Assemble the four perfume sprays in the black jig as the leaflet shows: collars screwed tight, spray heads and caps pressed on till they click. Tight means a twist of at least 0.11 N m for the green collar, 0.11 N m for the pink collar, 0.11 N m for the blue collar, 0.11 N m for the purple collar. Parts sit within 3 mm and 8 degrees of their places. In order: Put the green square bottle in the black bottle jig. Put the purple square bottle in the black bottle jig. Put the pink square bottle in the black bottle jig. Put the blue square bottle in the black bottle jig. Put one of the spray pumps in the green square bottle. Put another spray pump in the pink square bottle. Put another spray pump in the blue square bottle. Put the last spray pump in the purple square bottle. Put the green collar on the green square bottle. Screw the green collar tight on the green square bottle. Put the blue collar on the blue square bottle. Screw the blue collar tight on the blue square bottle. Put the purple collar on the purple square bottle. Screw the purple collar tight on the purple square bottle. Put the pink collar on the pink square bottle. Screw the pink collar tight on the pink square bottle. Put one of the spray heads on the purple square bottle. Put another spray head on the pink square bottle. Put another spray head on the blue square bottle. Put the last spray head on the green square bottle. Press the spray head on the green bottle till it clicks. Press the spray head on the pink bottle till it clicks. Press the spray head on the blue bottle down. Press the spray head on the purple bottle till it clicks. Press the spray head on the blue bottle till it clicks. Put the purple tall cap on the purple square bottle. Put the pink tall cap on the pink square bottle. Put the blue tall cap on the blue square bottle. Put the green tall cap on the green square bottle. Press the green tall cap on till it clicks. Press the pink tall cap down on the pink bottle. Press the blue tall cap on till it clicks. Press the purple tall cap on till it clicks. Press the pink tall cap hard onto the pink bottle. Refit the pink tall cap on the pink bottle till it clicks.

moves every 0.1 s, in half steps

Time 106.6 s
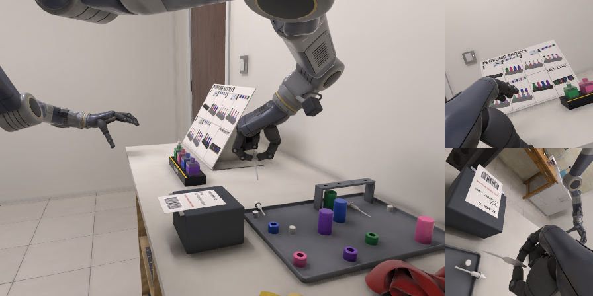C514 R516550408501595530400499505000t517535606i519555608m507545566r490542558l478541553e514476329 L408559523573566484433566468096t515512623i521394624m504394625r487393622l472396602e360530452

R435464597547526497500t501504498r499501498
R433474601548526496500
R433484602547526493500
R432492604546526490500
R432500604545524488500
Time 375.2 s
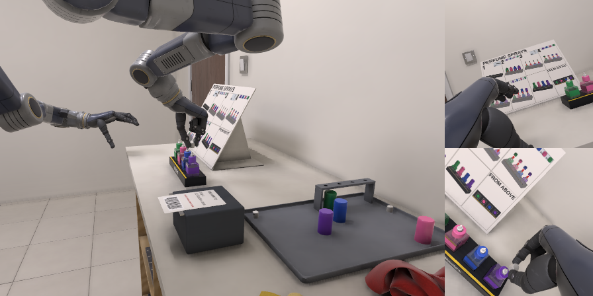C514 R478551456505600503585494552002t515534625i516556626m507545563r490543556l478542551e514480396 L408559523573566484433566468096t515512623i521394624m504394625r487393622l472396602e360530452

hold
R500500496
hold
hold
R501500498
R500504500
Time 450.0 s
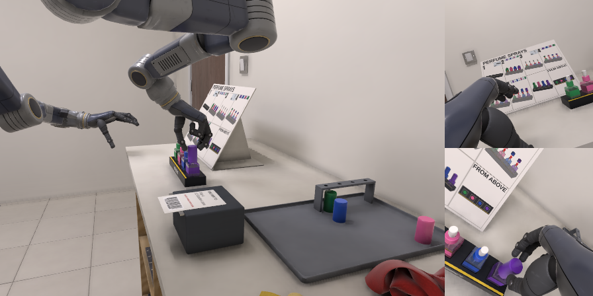C514 R478553455503600504594496535028t515525624i524568625m506568625r490543556l478542551e511480401 L408559523573566484433566468096t515512623i521394624m504394625r487393622l472396602e360531452

Rt500496500r500499504l501498506
Rl500499504
Rr500500502
R498498499m500501500l500500502
R502496496r500500502
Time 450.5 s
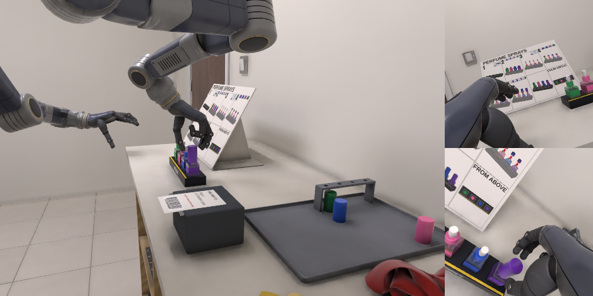C514 R477553455503600504593496535039t515520624i524574625m506573625r490541562l478539557e511480401 L408559523573566484433566468096t515512623i521394624m504394625r487393622l472396602e360531452

R516482486500504500500r500500502e509482487
R535468471500508500500r500500502l501500501e519472467
R560470455500514500500r500500502l501500501e531472442
R580480443500518500500e535478421
R592490433499522502500r500499501l500500501e535480408
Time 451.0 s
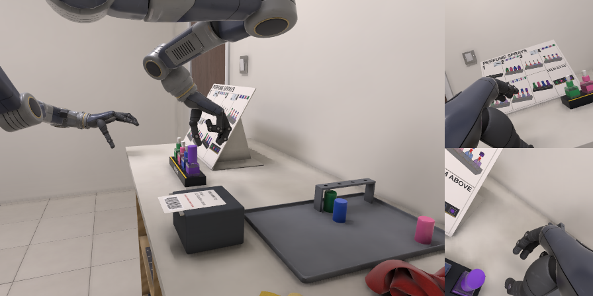C514 R490547447503600503596496526039t515520624i524574625m506574625r490541565l479539559e517474388 L408559523573566484433566468096t515512623i521394624m504394625r487393622l472396602e360530452

R597496431499526502500r500499501e528484404
R597498431499530502500e517486407
R597498431498532499500e511484415 Le500500504
R594498432498532499500e505486421
R594498432500534500500e500486428
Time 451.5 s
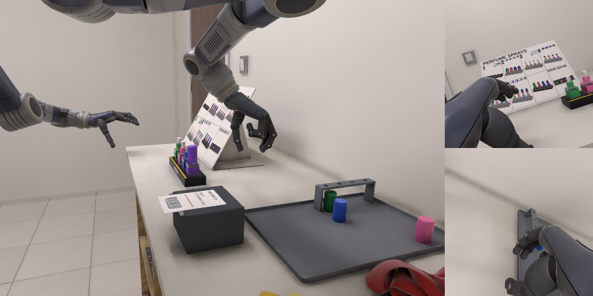C514 R519547427502600502600498496039t515520624i524574625m506574625r490540566l479539560e522469363 L408558523573566484433566468096t515512623i521394624m504394625r487393622l472396602e360530452

R595500430500534500500e496492430
R597498431500534500500e493494435
R597498431500536500500e492494446
R596498433499536502500e492498460
R596496433497536501500e493500467
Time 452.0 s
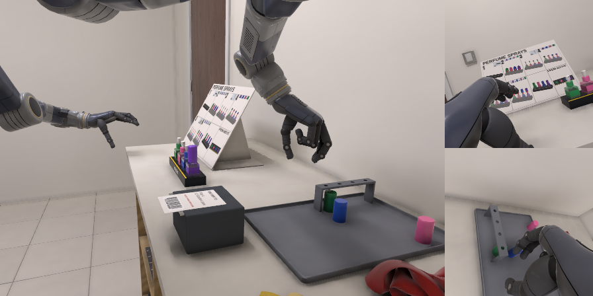C514 R544547410501600501594499466039t515520624i524574625m506574625r490540566l479539560e520467346 L408559523573566484433566468096t515512623i521394624m504394625r487393622l472396602e360530452

R594498432498536499500e494502477
R595498430500534500500e495504479
R595498430500534500500e498508487
R595498430500532500500e499508497
R594500432500528500500e502512505 Le500498504
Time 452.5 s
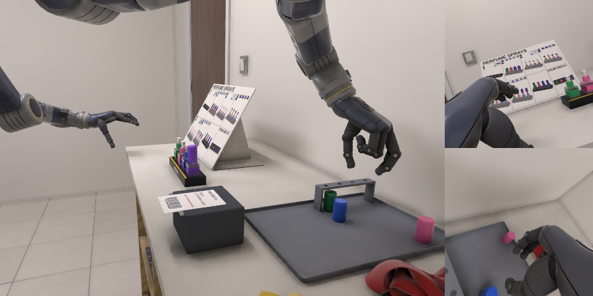C514 R573547390500600500577500436039t515520624i524574625m506574625r490540566l479539560e519468341 L408559523573567484433566468096t515512623i521394624m504394625r487393622l472396602e360531452

R594500434498526499500e503518511
R587506437498524499500e508524520
R573524448501520498500e507532526
R555540461501514498500
R530548477499508497500
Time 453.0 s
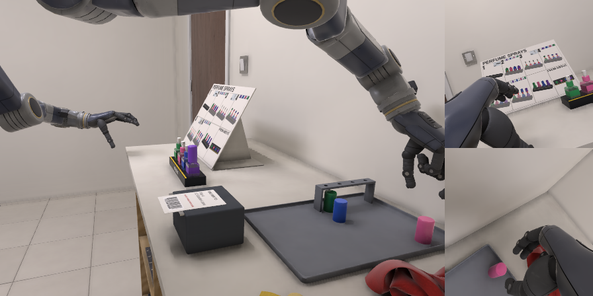C514 R593554376499600500563500423039t515520624i524574625m506574625r490540566l479539560e520476345 L408559523573567484433566468096t515512623i521394624m504394625r487393622l472396602e360530452

R511542492499504497500
R500524500
hold
R496498500500502500500
R496498498
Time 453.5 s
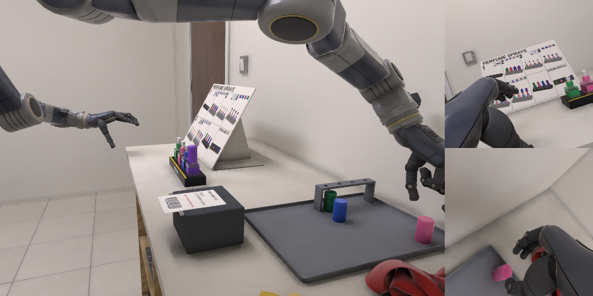C514 R594558375500600500562500421039t515520624i524574625m506574625r490540566l479539560e520480348 L408559523573566484433566468096t515512623i521394624m504394625r487393622l472396602e360530452

R496500498500500500500
R497502501
R496516500
R493530501
R494538499
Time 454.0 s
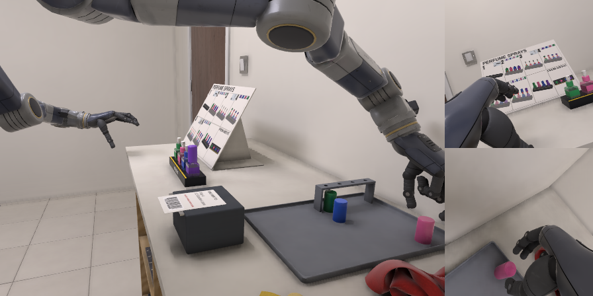C514 R594562375500600500562500422039t515520624i524574625m506574625r490540566l479539560e520482349 L408559523573566484433566468096t515512623i521394624m504394625r487393622l472396602e360530452

R496540500
R496534500e499516515
R496524498
R496510498
hold
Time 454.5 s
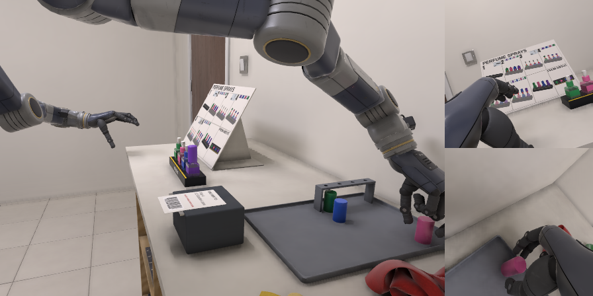C514 R594570375500600500562500422039t515520624i524574625m506574625r490540566l479539560e520487351 L408559523573566484433566468096t515512623i521394624m504394625r487393622l472396602e360530452

hold
R498498499t500504500i500497500m500497500
Rt500511500i500489500m500489500
Rt501510499i499496500m500496500r500500499l500500499
Rt500501500i500499500m500499500r500500501l501500500
Rt500502500i500496500m500496500r500500501
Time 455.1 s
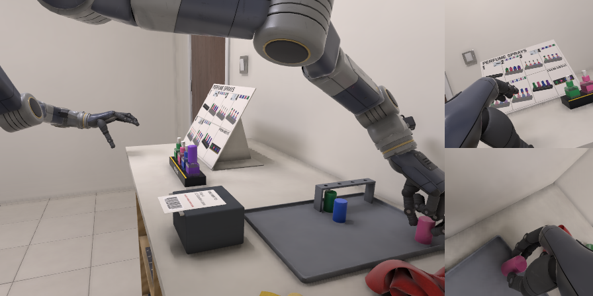C514 R594570375500600500562500422025t515529624i523568625m506568625r490540566l479539559e520487351 L408559523573566484433566468096t515512623i521394624m504394625r487393622l472396602e360530452

Rt501514496i499491498m500492498r500500499l500500499
Rt503531488i498484495m500485494r500500497l500500497
Rt500506499i499497499m500498499r500500499l500499500
Rt501519494i499489497m500491497r500501499l500500499
Rt503532486i498483494m499484493r500500497l500501498
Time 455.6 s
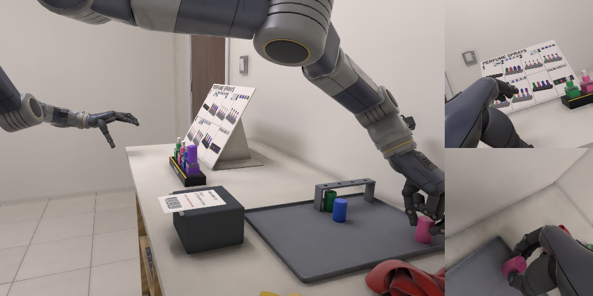C514 R594570375500600500562500422019t515530624i524565625m506565624r490540564l479539558e520487351 L408559523573566484433566468096t515512623i521394624m504394625r487393622l472396602e360530452

Rt503531486m499485493l501501497
Rt503528488i497485495m500485494r500500497
Rt503524491i497486496m500487495r500500497l501501498
Rt502522492i497487496m500488496l500500498
Rt502519494i498489497m500490497r500501497l500500498
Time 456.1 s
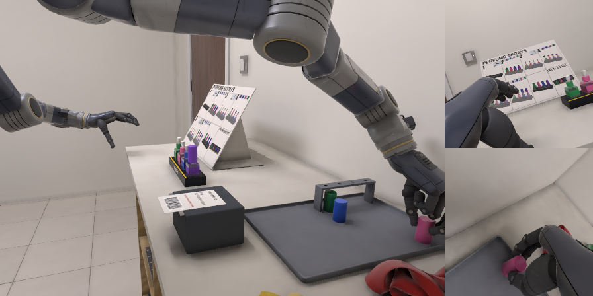C514 R594570375500600500562500422018t516531624i524564625m506564625r490540560l479540554e520487351 L408559523573566484433566468096t515512623i521394624m504394625r487393622l472396602e360530452

Rt501516495i498491497m500492497l500500498
Rt501513496i499492498m500493497r500501498l500501498
Rt501511497i499494498m500495498
Rt500510497r500501499l500501499
R496498500t500511497m500494498
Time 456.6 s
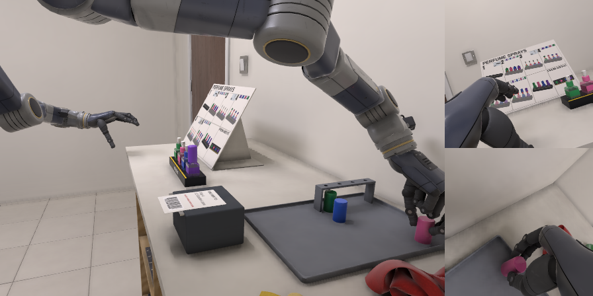C514 R594570375500600500562500422019t515530624i524564625m506564625r490541557l478541552e520487351 L408559523573566484433566468096t515512623i521394624m504394625r487393622l472396602e360530452

Rt501513496i499493498r499501499
R496496500t501515496i499492498m500493497r499501499
hold
Ri498492498
hold
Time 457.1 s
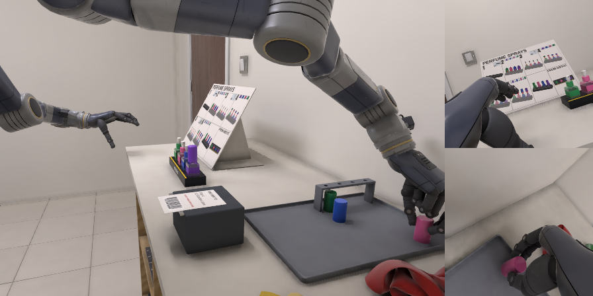C514 R593570376500600500562500422019t515530624i524564625m506564625r490543556l478542551e520487351 L408559523573566484433566468096t515512623i521394624m504394625r487393622l472396602e360530452

R492482503500498500500t501514496i498493498
R484456509
R465436527500496500500
R441434548500490500500m500494498e501448480
R421444565500484500500e499450484
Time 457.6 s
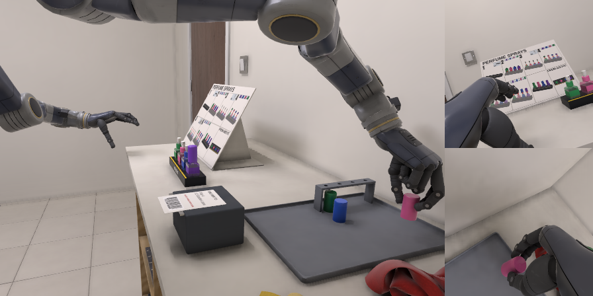C514 R586559382500600500565499424019t515530624i524564625m506564625r490543556l478542551e520478346 L408559523573566484433566468096t515512623i521394624m504394625r487393622l472396602e360530452

R409456574500482500500t501513496e499466493
R404466579502480501500e503474506
R403472580501478503500e504480518
R402472579499476502500e505484525
R403470582500474500500e506484532
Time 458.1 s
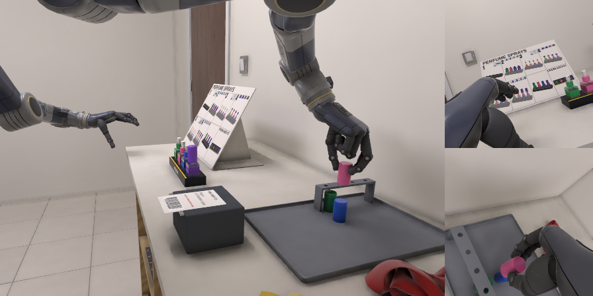C514 R561550403500600500579499439019t515530624i524564625m506564625r490543556l478542551e521471348 L408559523573566484433566468096t515512623i521394624m504394625r487393622l472396602e360530452

R403472580500472500500e506486544
R401474581501472503500e505490550
R403478580501472503500e504490561
R403484580499472502500
R403488582500470500500
